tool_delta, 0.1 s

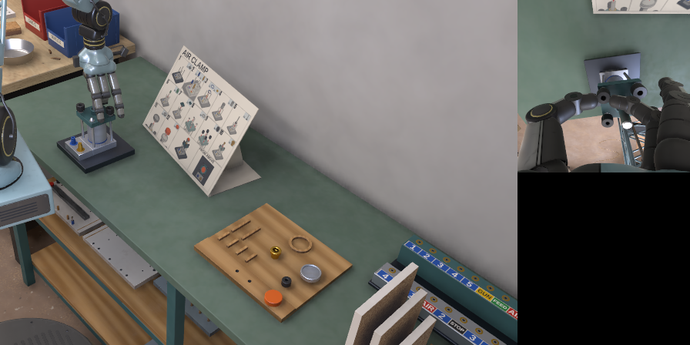R -387 1022 1620, 0 100 0, 53 0 -85, 17, tips 0 -21 158, 30 100 174, 0 19 160, -30 97 175. Camera 1187, 6 61 79, 100 -10 0

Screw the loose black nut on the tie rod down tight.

R501501501500499466502t500500500i500501500m500501500r500501499
